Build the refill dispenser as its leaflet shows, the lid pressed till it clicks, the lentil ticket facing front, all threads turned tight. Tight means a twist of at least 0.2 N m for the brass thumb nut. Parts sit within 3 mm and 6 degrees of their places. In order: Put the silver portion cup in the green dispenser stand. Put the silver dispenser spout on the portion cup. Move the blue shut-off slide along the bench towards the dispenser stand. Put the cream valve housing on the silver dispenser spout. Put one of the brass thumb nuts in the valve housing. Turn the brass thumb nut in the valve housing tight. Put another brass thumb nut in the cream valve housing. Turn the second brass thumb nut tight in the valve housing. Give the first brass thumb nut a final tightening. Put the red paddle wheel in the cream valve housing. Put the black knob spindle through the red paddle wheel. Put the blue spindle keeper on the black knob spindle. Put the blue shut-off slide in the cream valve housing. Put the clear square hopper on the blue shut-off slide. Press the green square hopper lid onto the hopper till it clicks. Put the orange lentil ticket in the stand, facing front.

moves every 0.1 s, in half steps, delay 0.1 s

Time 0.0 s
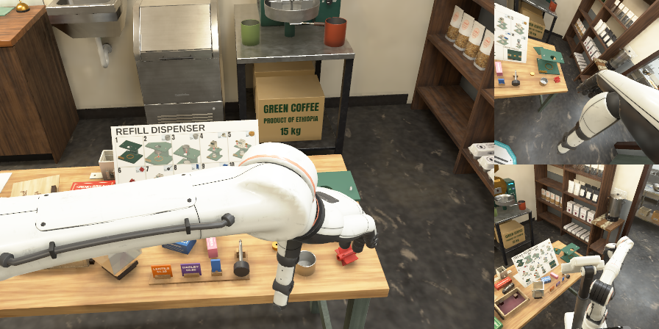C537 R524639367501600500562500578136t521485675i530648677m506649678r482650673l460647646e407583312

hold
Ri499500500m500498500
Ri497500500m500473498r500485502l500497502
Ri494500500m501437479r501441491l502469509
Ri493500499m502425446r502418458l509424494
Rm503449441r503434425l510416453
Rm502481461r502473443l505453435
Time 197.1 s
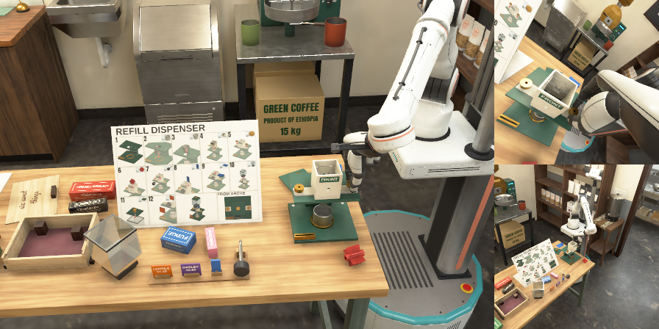C537 R568695485499600501494499600009t522545677i522586678m509564589r486561579l469559572e624593534

hold
hold
hold
hold
R501496502
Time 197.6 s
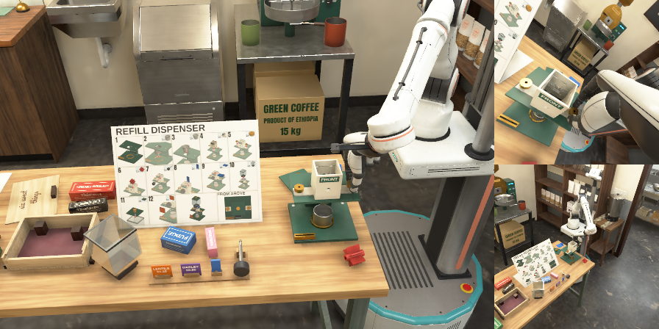C537 R568694485499600501494499600009t522545677i522586678m509564589r486561579l469559572e624592535

hold
R505498502
hold
hold
hold
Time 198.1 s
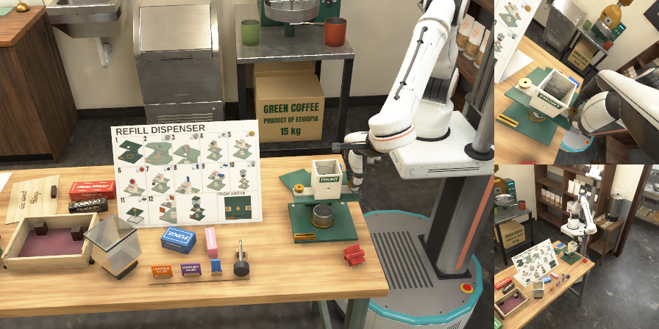C537 R568694485499600501494499600009t522545677i522586678m509564589r486561579l469559572e624592535

R499502503
R496502502
hold
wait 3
R501498502
R503498501
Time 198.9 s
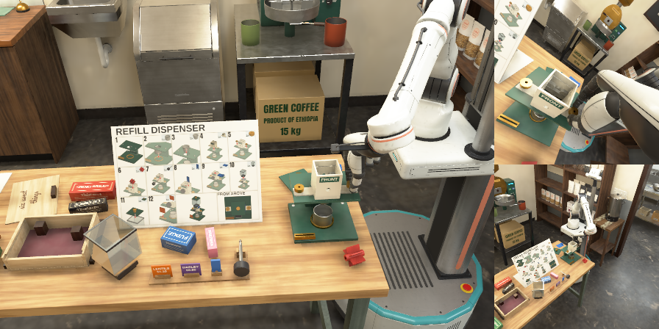C537 R568695485499600501494499600009t522545677i522586678m509564589r486561579l469559572e624593534

hold
R502498504
R501498506
hold
R501498502
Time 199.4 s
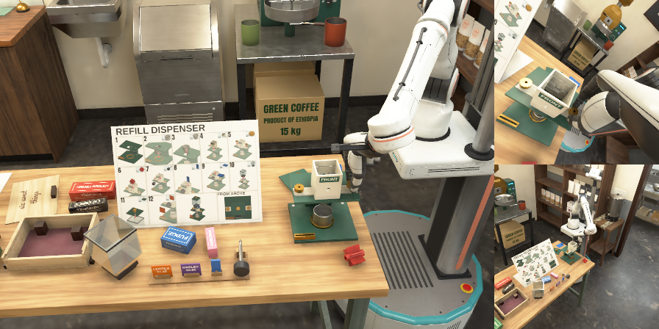C537 R568695485499600501494499600009t522545677i522586678m509564589r486561579l469559572e624592535

R502498504
hold
hold
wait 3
R501500502
R500500500t500514496i502489497
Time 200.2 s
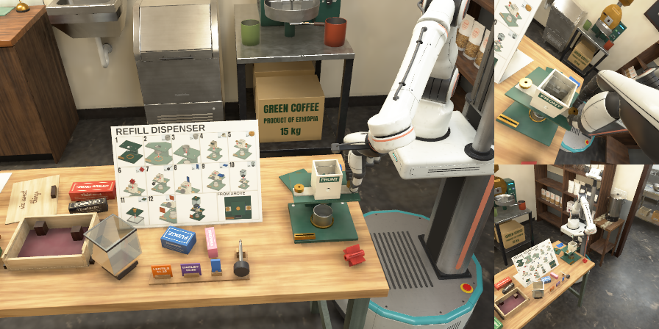C537 R568695485499600501494499600009t522545677i522586678m509564589r486561579l469559572e624592535

R500502500
R501502502
R501504502
R501498502
hold
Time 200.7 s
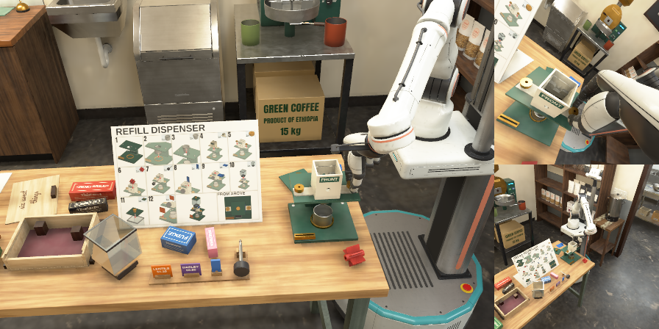C537 R568695485499600501494499600008t521546676i523587678m509564589r486561579l469559572e623593534

hold
hold
hold
hold
R504498503
R505498502t502513496i501487496
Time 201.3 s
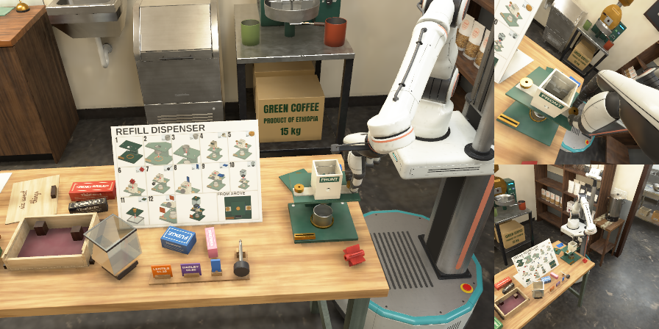C537 R568695485499600501494499600008t521546676i523587678m509564589r486561579l469559572e624593534

R505500502
hold
hold
R501500502t501510498i502491498
R499500503t500503499i500497499
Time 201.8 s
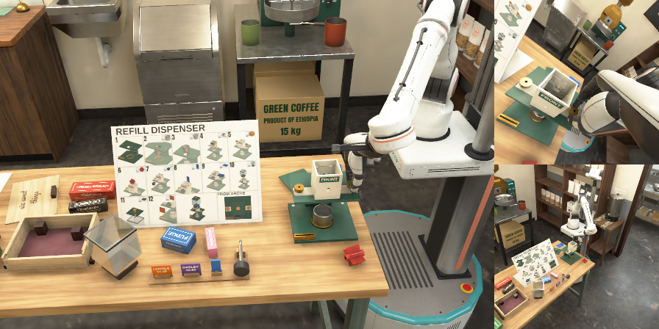C537 R568695485499600501494499600008t522546676i522587678m509564589r486561579l469559572e624593534

Rt500499500i500501500
Rt500499500
Rt500499500i499502500
R501498502t500498500i499502500
Rt500497500i499503500
Ri500503500m500500501r500500501l500500501
R499500503496500500500t500499500m500501505r500496504l500499502
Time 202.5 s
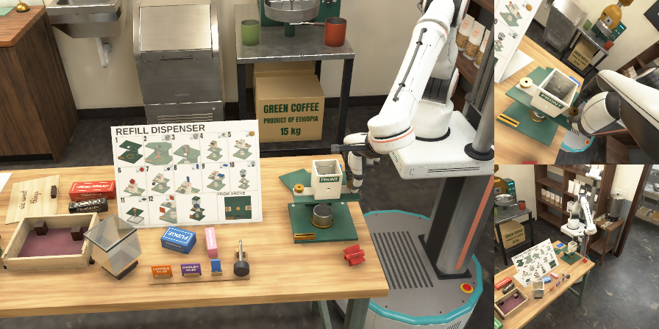C537 R568695485499600501494499600015t522541677i521591679m509564590r486561579l469559572e624593534

Rm500499506r500497509l501497507
R500498504m499498510r500499506l501498505
Rm499499506r500500504l501498507
Ri500499499m499502505r500500503l501499506
Rm500500503
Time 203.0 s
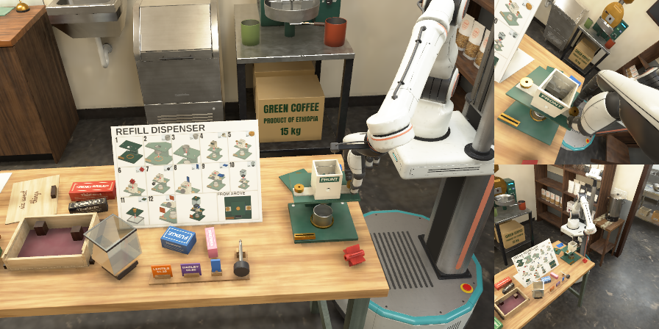C537 R568695485500600499494501600015t521541676i522593679m509562600r486557588l469556581e624592535

Rt500505500i500494500m500499505r500500505l501500503
Ri500496500m500499504
Rt500504500i500495500
Rt500499500i501494500
Rt500502499i500497499
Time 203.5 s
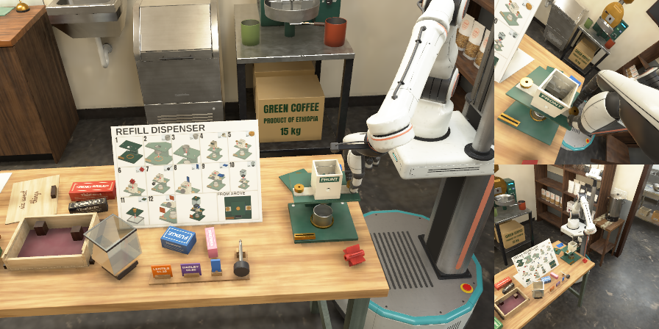C537 R568695485500600499494501600009t522544677i522588679m509562605r486557593l470555585e624592535

Rt500506498i500495498m500500498r500500498l500500497
Rt501510498i501494498m500500495r500500496l501500496
Ri501494498r500500496
Ri501493498m500500495r500500496l501501496
Rm500500496r500500496
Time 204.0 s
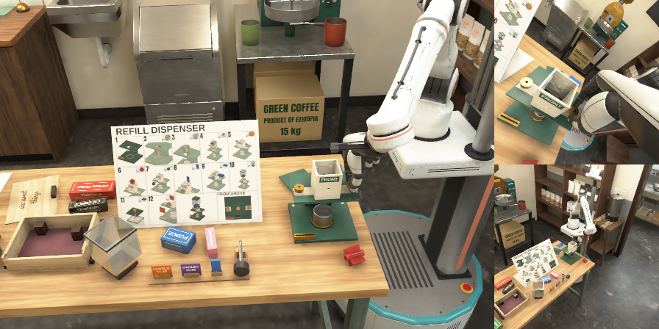C537 R568695485500600499494500600008t522545676i522587678m509562600r486557589l470556580e624592535

Rm500500496r499500496l501501497
Rm500500496r499501496l500501497
Rm500500496r500501496l500501497
Rm500500496r500501496l500501497
Rm500500496r500501497l500501497
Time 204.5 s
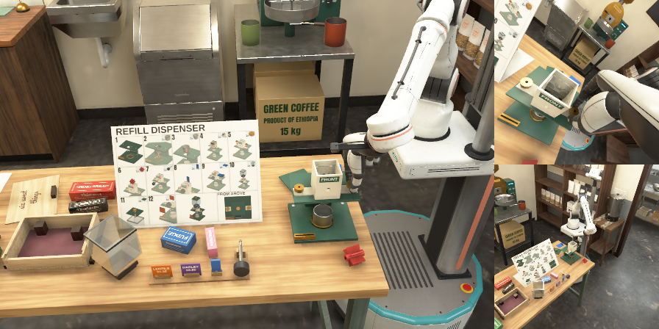C537 R568695485500600499494501600008t522545676i522587678m509562594r486558583l470558575e624592535

hold
Rm500501497r499502498l500501498
hold
hold
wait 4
Rt501504499i501496499m500500502r500499501l500500501
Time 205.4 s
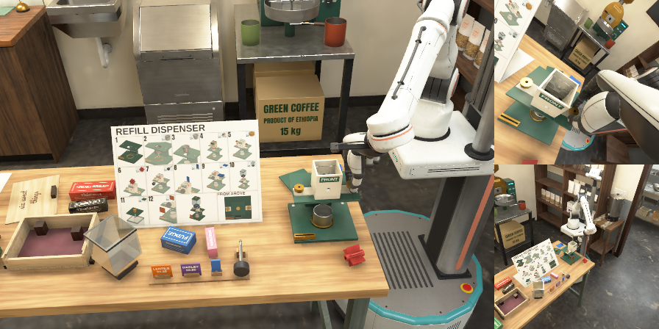C537 R568695485500600499494501600009t522545676i522587678m509563589r486560580l469559572e624592535

Rt500496500i500504500m500500503r500499503l500499502
Rt498495500i502505500m500499504r500499504l501499503
Rt492498500i507502500m500499504l501499503
Rt485503500i513497500r500500503
Rt484508500i515492500m500500502l501500502
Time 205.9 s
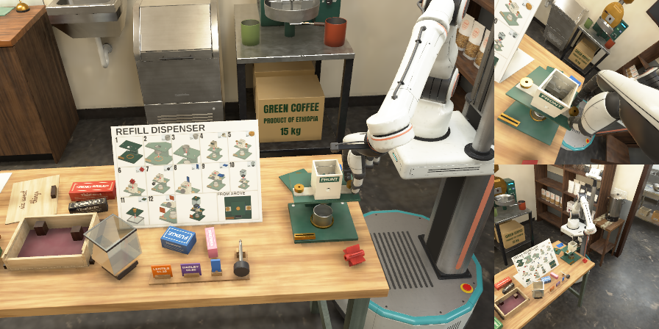C537 R568695485500600499494501600013t513542677i531590678m509562594r486558584l469558576e624592535

Rt490509500i510492500m500500502r500500502
Rt498509500i502492499
Rt505509499i496491498m500500502r500500501l500500501
Rt508509499i494491498r500500501
Rt509505500i496495499
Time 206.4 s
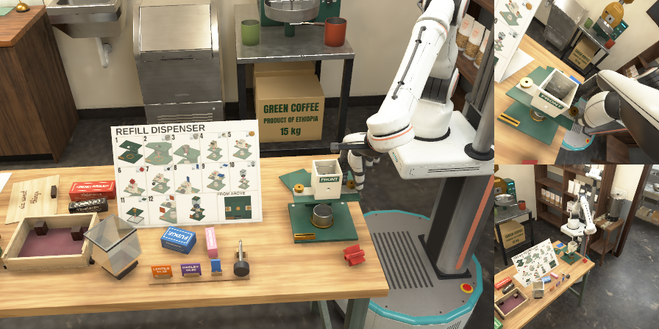C537 R568695485500600499494501600000t504553676i538579677m509562597r486559586l469558578e624592535

Rr500499501l501500501
Rt509504499i496495498m500500501
Rt510504498i494496497r500500501
Rt511505498i493496497
Rt512506498i493495497
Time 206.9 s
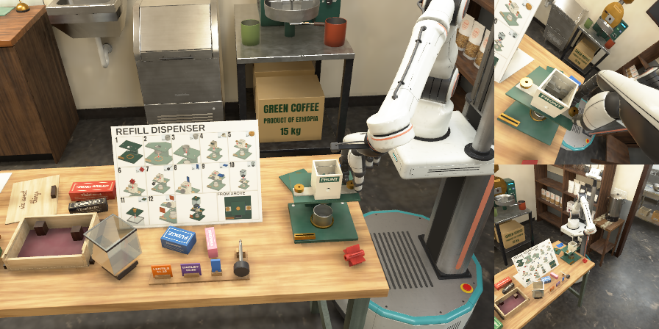C537 R568695485500600499494500600003t509548677i533583678m509562598r486558588l469558579e624592535

Rt512507498i494494498
Rt511509497i494493497
Rt510510497
Rt505500500i498501500
Rt503497500i499504500
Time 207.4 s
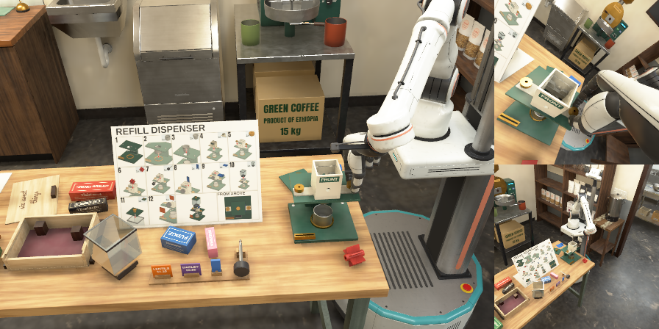C537 R568695485500600500494500600010t519544677i523587678m509562598r486558588l469558579e624592535

Rt501497500i500504500
Rt496499500i505502500
Rt488502499i511499500
Rt484507500i515494500r500500501
Rt486509500i513492500
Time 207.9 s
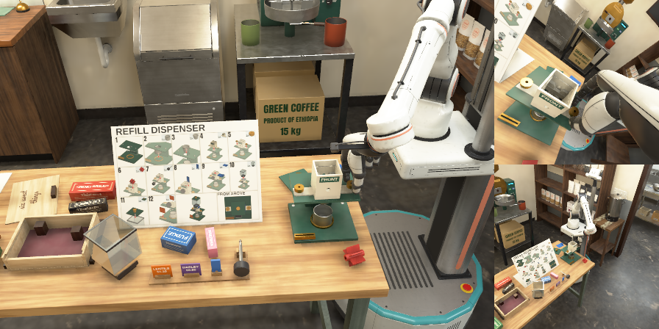C537 R568695485500600499494501600012t512543677i532590678m509562598r486558588l469558579e624592535

Rt494509500i505492500
Rt503509499i498491498
Rt508509499i494490498
Rt509507499i495494498m500500501
Rt509506499
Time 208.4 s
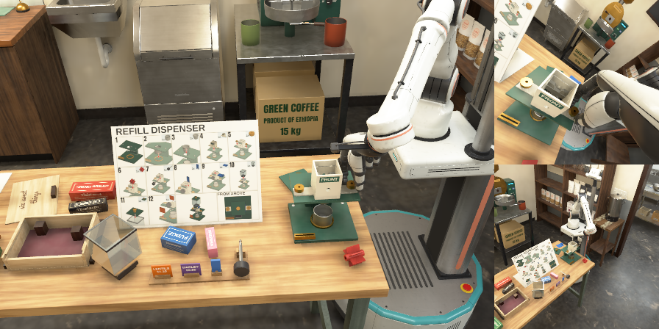C537 R568695485500600499494500600000t504552677i537580678m509562599r486558589l469558579e624592535

Rt510505499i496495498
Rt511505499i495495498
Rt512506498i494495497
Rt512506498i493495497
Rt511507497i493494497
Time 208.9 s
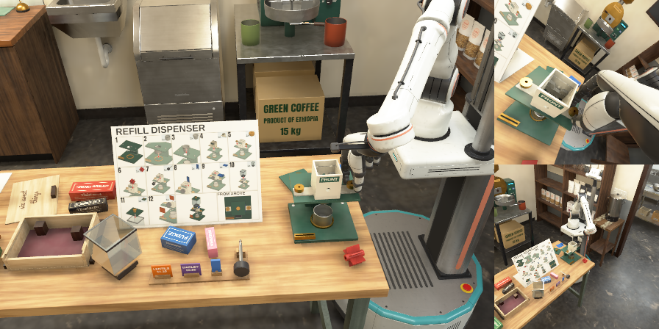C537 R568695485500600500494500600005t511547677i532584678m509562599r486558589l469558579e624592535

Rt511509498i494493498
Rt510509498i496492498
Rt505500500i497501500
Rt503498500i499503500
Rt501496500i500505500
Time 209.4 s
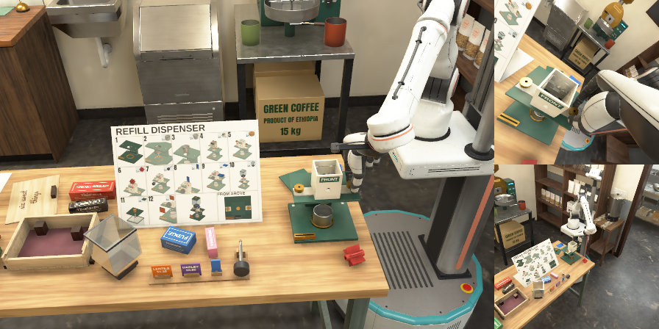C537 R568695485500600500494500600011t521543677i522588678m509562599r486558589l469558579e624592535

Rt498497500i503504500
Rt491500500i509501500
Rt485505500i514496500
Rt484509499i514492499
Rt491509499i508492499
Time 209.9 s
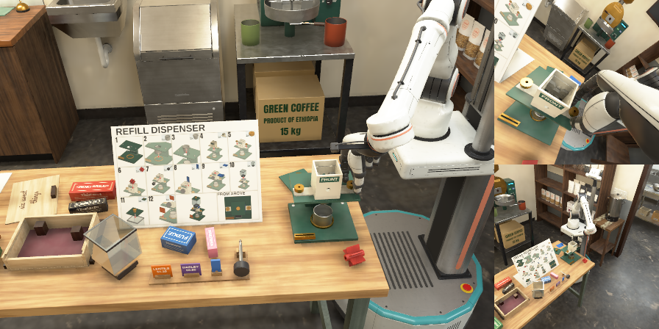C537 R568695485500600499494501600008t506546677i538587678m509562599r486558589l469558579e624592535

Rt500509499i501492499
Rt506509500i495491499
Rt508509499i494490498
Rt508505500i496495499
Rt509505499
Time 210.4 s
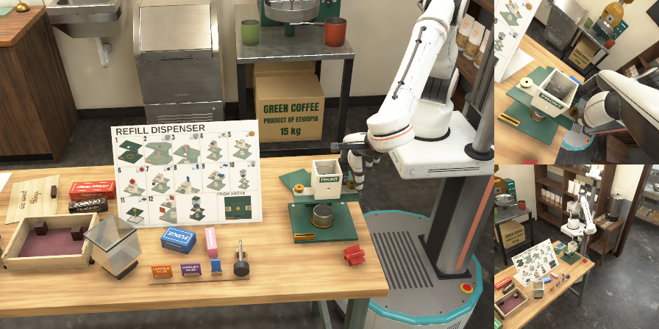C537 R568695485500600499494501600000t505552677i537579678m509562599r486558589l469558579e624592535

Rt510504499i496496498
Rt511504499i494497498
Rt512505498i493497497
Rt513506498i493495497
Rt512507497i493494497
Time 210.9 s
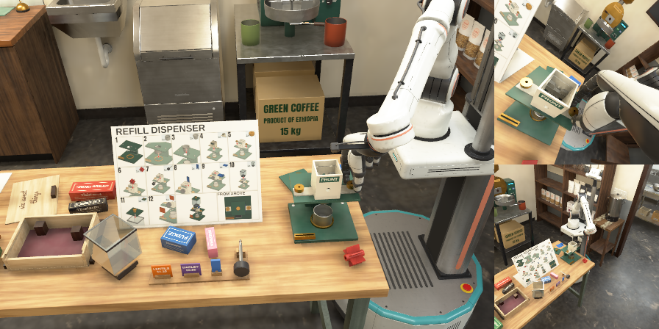C537 R568695485500600500494500600005t512547677i530584678m509562599r486558589l469558579e624592535

Rt511509498i495493498
Rt509510498i497492498
Rt504499500i498502500
Rt502496500i499505500
Rt500496500i501504500
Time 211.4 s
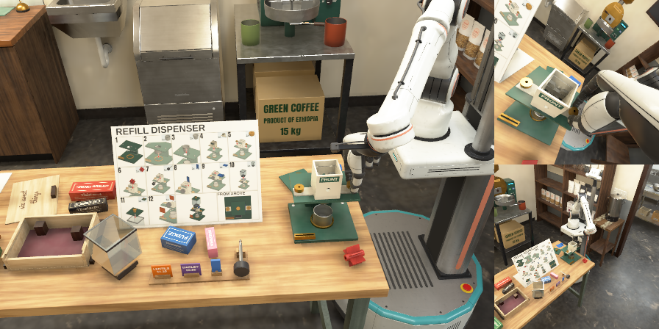C537 R568695485500600500494500600011t521543677i522588678m509562599r486558589l469558579e624592535

Rt494499500i506502500
Rt487503500i512497500
Rt484508500i515493500
Rt488509499i511492499
Rt497509499i504492499
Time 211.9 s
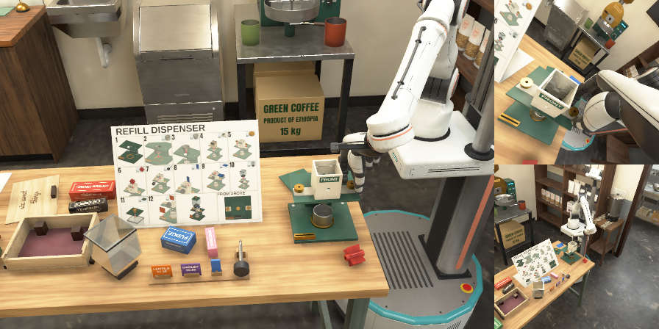C537 R568695485500600499494501600005t504548677i539584678m509562599r486558589l469558579e624592535

Rt504509499i497492498
Rt508509499i495491498
Rt509506500i496494499
Ri496495499
Rt509505499i495495498
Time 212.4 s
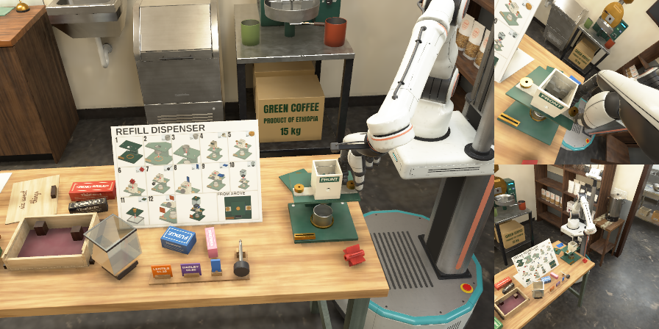C537 R568695485500600499494501600000t506551677i537580678m509562599r486558589l469558579e624592535

Rt510505499i494496498
Rt512505498i494496497
Rt513506498i493495497
Rt513507497i493494497
Rt512509498i494493498
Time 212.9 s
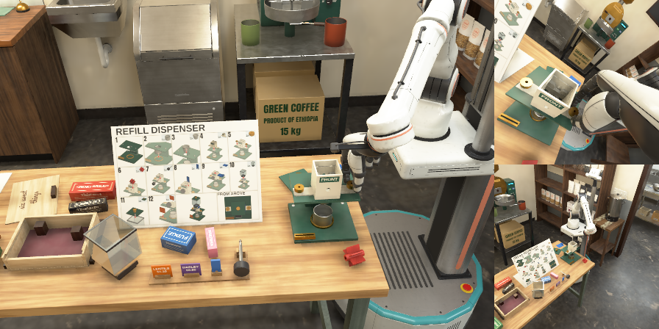C537 R568695485500600500494500600008t514545677i527586678m509562599r486558589l469558579e624592535

Rt510510497
Rt504500500i498501500
Rt502497500i499504500
Rt501496500i500505500
Rt497498500i504503500
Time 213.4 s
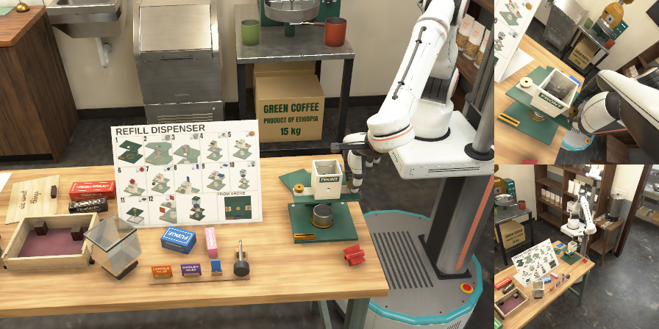C537 R568695485500600500494500600013t521542677i523590678m509562599r486558589l469558579e624592535

Rt490501500i510499500
Rt484506500i514494500
Rt485509500i513492500
Rt493509499i507492499
Rt501509499i499492498
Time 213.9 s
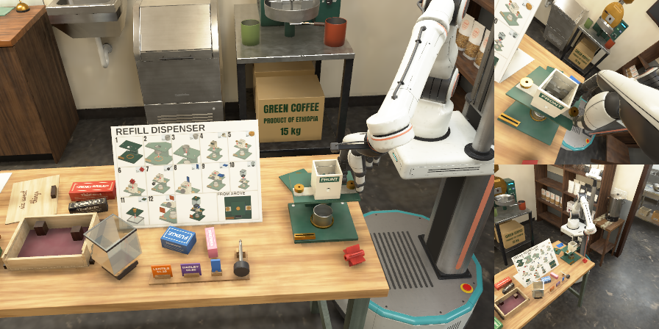C537 R568695485500600499494501600002t503549677i541583678m509562599r486558589l469558579e624592535

Rt507509499i495491498
Rt508509499i495491498
Rt508506500i496495499
Rt509505499i496496498
Rt510504499i495496498
